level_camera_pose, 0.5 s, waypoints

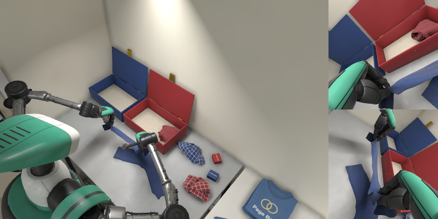R -123 1055 731, 0 100 0, -33 0 94, 0, tips 15 40 126, 23 52 126, 4 52 126, -13 47 122, -28 49 109. L -305 1055 898, -1 100 0, -55 0 -83, 0, tips 16 -37 125, 22 -51 126, 4 -49 127, -12 -47 122, -28 -48 109. Base. Camera 1205, -1 73 69, 100 1 0
R469764433500600500467500594000t500500500i500500500m500500500r500500500l500500500 L424764474499600500445500417000t500500500i500500500m500500500r500500500l500500500 B500500500

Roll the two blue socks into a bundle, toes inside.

R483765428500600500468500595001t503530488i496482493m501491495l500501500 L437765470500600500445500417000t501478492i498512495m501506497
